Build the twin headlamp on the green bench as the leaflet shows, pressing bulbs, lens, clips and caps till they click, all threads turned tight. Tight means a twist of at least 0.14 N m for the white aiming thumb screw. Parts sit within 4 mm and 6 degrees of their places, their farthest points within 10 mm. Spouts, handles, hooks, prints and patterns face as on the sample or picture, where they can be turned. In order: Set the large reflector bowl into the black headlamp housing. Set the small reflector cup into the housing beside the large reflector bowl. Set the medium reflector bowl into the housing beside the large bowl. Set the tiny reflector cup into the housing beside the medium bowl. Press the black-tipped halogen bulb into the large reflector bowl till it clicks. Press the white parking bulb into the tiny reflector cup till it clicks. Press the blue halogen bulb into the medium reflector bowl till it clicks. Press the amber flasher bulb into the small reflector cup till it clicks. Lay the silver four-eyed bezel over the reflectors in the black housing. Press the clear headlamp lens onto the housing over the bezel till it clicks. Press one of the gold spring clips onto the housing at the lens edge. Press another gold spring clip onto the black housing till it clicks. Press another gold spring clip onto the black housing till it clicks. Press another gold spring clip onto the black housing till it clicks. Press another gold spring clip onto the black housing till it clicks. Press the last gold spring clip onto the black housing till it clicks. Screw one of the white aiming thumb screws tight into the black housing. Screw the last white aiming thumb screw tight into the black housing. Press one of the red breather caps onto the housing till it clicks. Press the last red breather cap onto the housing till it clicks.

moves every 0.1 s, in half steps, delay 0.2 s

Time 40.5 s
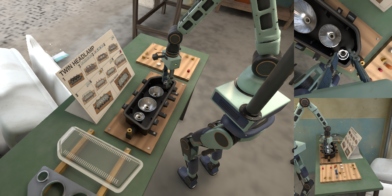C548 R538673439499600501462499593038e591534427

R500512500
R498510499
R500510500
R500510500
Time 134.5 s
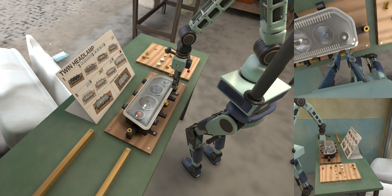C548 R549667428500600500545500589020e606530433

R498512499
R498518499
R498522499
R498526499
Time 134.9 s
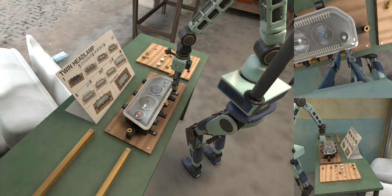C548 R549668428500600500545500589020e605531433

hold
hold
R498516499
R500506500
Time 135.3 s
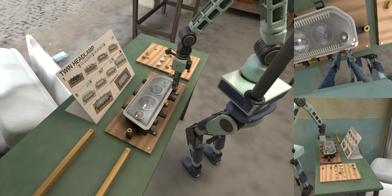C548 R549668428499600500545500589020e605531433

R500502500
R500500500500500500510
R498500499500500500509
hold
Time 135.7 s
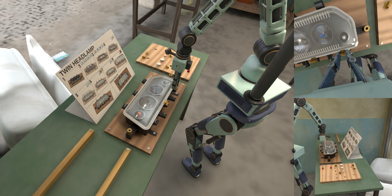C548 R549668428499600500545500589020e606531433

hold
hold
hold
R502478501500496500500
R500456504500494500500
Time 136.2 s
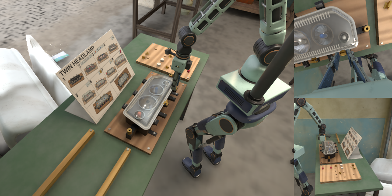C548 R549668428499600500545500589029e605531433

R499454525500486500500
R497468550500476500500
R495482571498468499500
R496490580500464500504
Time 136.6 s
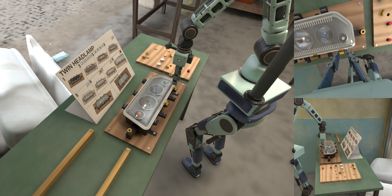C548 R549659434499600500535500594029e612528435

R495500583501462498500
R495504583501462498500
R495510583500464500500
R495512583502464501500
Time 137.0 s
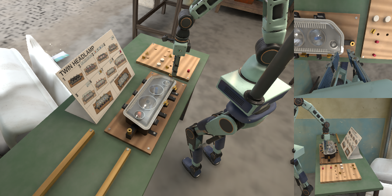C548 R548659452500600500508500600033e611529443

R495516583502462501500
R495520583502462501500
R496524581502462501500
R494526579502462501500
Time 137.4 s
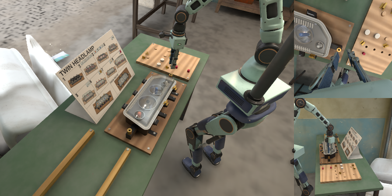C548 R547662470500600500480500598033e608532452

R495534577500462500500
R496540573500464500500
R496550563502464501500
R497556548502466501500
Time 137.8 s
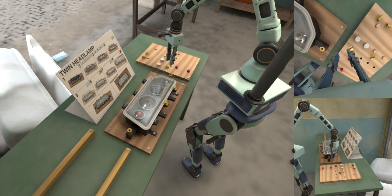C548 R546669487500600500454500589033e605538464

R498550529502478501500
R500536513502490501500
R499516502502496501500
hold
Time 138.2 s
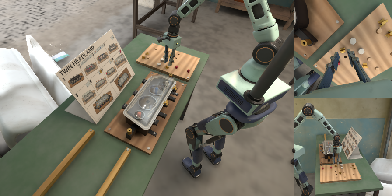C548 R545679494500600501439500579033e600545471

R500500500
hold
hold
R499510497
R498518495
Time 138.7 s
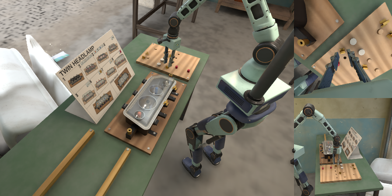C548 R545680494500600501439499579033e600545471

R498520495500502500500
R499516497
R500510500
R500504500
